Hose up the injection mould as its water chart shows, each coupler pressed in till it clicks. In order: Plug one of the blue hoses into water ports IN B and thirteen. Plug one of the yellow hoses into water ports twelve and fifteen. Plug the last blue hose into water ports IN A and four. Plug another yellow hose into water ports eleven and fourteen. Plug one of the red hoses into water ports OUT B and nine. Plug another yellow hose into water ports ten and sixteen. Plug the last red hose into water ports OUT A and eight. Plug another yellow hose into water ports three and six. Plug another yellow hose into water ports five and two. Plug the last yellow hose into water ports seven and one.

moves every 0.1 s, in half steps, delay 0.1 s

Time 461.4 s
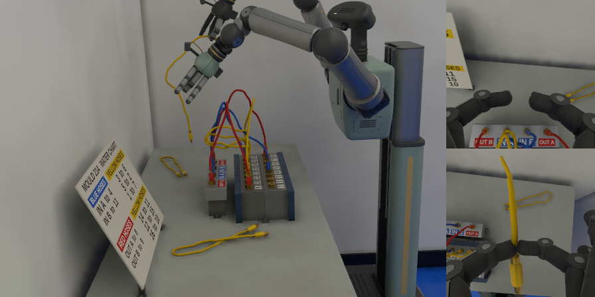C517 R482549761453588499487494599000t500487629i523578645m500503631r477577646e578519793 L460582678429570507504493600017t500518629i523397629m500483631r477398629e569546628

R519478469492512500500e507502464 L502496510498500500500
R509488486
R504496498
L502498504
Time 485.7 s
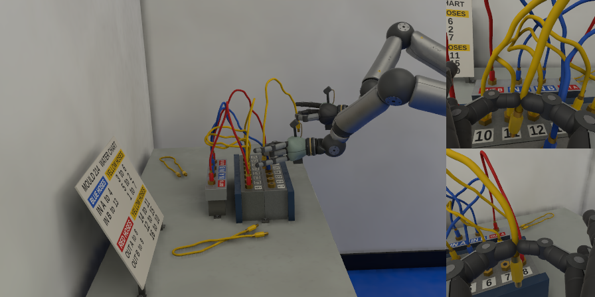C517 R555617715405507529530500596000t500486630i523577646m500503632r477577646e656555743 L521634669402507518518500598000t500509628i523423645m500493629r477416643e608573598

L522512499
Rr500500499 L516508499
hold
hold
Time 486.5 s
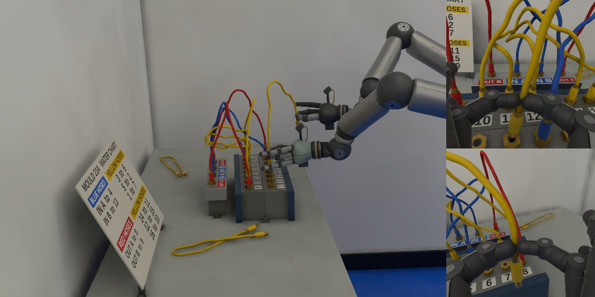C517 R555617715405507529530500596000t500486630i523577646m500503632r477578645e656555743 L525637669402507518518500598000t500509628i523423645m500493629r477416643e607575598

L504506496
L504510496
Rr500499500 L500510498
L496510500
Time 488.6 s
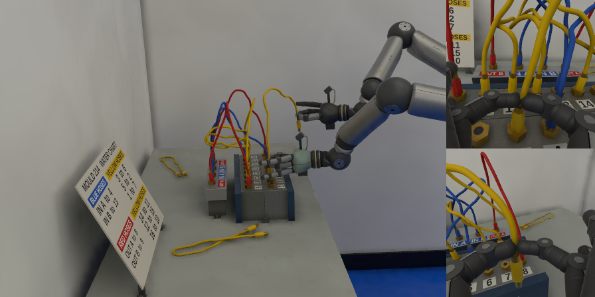C517 R556617715405507529530500596000t500486630i523577646m500503632r477578645e656555742 L525644668402505518518500598000t500509628i523423645m500493629r477416643e607579600

hold
hold
hold
hold
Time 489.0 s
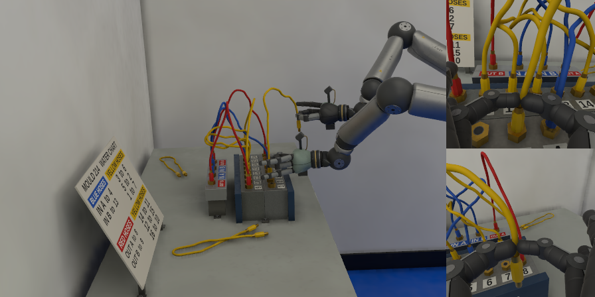C517 R556617715405507529530500596000t500486630i523577646m500503632r477578645e655555742 L525644668402505518518500598000t500509628i523423645m500493629r477416643e607579600

L504516498r500497498
L504502498t500486490i500496498m500521485
L504502498t500495496i500485492m500509494r500489493
L508506498t500504500i500482490m500496500r500483488
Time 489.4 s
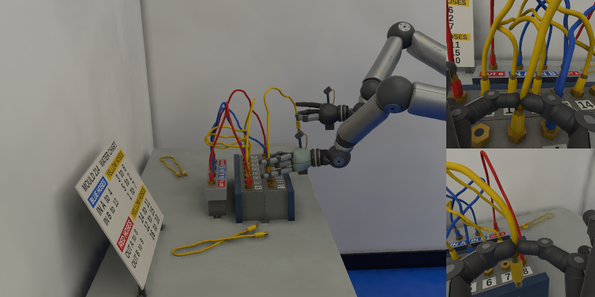C517 R555618715405507529530500596000t500486630i523577646m500503632r477578645e656555742 L524643668402507518518500598000t500509628i523420644m500493629r477415643e607578599

L524504495t500507501i500482488m500493502r500486489
L538504491498502496500t500503501i500488491m500496502
L540490490495506486500t500504501i500492494m500495501
L538478489493510476500t500504500m500496500r500496497
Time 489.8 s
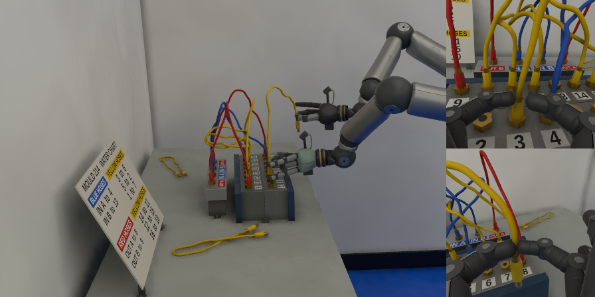C517 R555618716405507529530500596000t500486630i523577646m500503632r477578645e656556743 L529644667402510519520501598010t500514629i523400631m500487631r477404635e606578597

R504496496 L540472488491512468500e508448442
R500498494 L538472489489514464500e505462424
R479500479500506498500 L535466481489516464500r500496496e509462422
R456504462500514498500t500512492i500501499m500482487 L537460471491512466500i500498498r500496496e517454427
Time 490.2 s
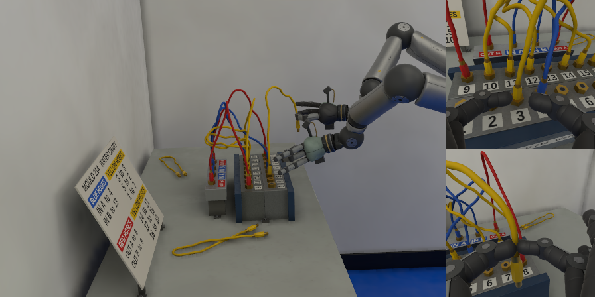C517 R555617715405507530530500595000t500486630i523577646m500503632r477578645e656556743 L537639665410534527529502596017t500518629i523399631m500484631r477401632e608568584

R436508446500522500500 L538448450495504470500e525450433
R426510439500526500500t500514491m500480485e404602406 L537438430497494476500r500497498
R428520447500524500500t500515490m500478482 L535432415497484484500
R434528461502520504500t500517488m500475479 L534428409498478490500r500496497
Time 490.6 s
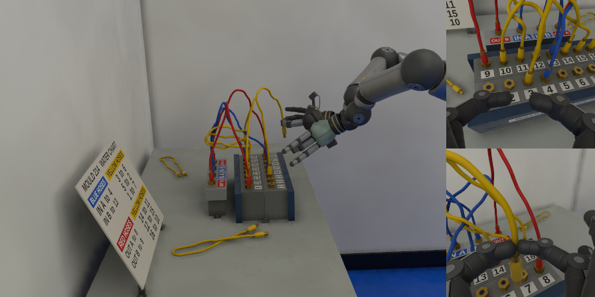C517 R540620704411509545545500589000t500487630i523578645m500503632r477578645e639576732 L545628653419552526530499595017t500518629i523399631m500483631r477400632e613557569

R445542488502512504500t500518487m500473477 L534428409498476494500
R454550510t500520485m500471474 L530428411498474494500r500499499e543454464
R463546519500500502500 L527434419498476496500e547450472
R473536519 L525440427498478498500
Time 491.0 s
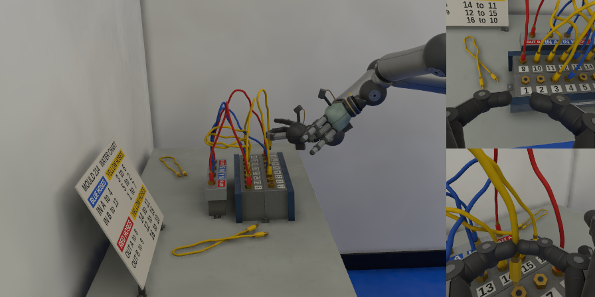C517 R528630702415507552552500585000t500487630i523578645m500503632r477578645e632584717 L552613633418557512513499599017t500518629i523399631m500483631r477399630e622547558

R488518510 L522454441498482498500r500498498
R498504504 L514468457498488498500e526478491
Rt500519486i500499501m500473476 L507482480498494500500e516482501
Rt500515490i500497501m500477482r500497501
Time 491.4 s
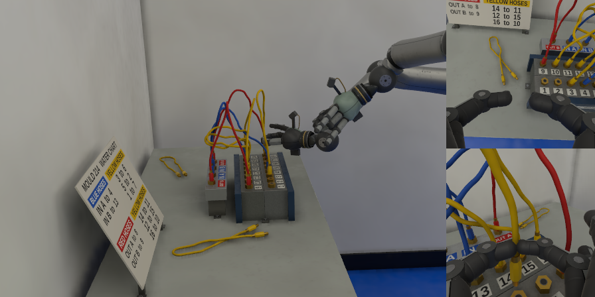C517 R525633704415507552552500586000t500487630i523578645m500503632r477578645e631585715 L556605622418558502503500600017t500518629i523399631m500483631r477399631e631540553

Rt500512492i500495502m500482487r500496502
Rt500511494i500498501m500484489r500498501
Rt500511493i500501500r500501500
Ri500502499
